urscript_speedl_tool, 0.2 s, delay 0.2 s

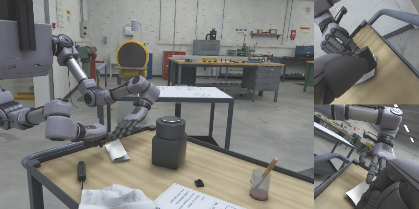R -202 395 938, 25 87 42, 60 -48 64, 0, tips 21 44 80, 20 47 124, 5 43 75, -11 40 66, -27 38 60. L -93 404 1042, 6 98 -19, 65 10 75, 42, tips 55 -91 68, 30 -143 97, 5 -153 102, -20 -145 97, -44 -122 85. Base. Camera 1267, 1 23 97, 100 -3 0

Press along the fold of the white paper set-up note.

speedl(in_tool([0.033, 0.050, 0.028, 0.00, 0.06, -0.02]), a=5) # right
rq_move(255) # right
set_thumb([0.000, 0.000, 0.000]) # right
set_index([0.000, 0.000, 0.000]) # right
set_middle([0.000, 0.000, 0.000]) # right
set_ring([0.000, 0.000, 0.000]) # right
set_little([0.000, 0.000, 0.000]) # right
speedl(in_tool([-0.025, 0.066, -0.010, 0.00, -0.02, 0.00]), a=5) # left
rq_move(143) # left
set_thumb([-0.008, 0.000, 0.000]) # left
set_index([0.000, 0.000, 0.000]) # left
set_middle([0.000, 0.000, 0.000]) # left
set_ring([0.000, 0.000, 0.000]) # left
set_little([0.000, 0.000, 0.000]) # left
set_base([0.000, 0.000, 0.00])
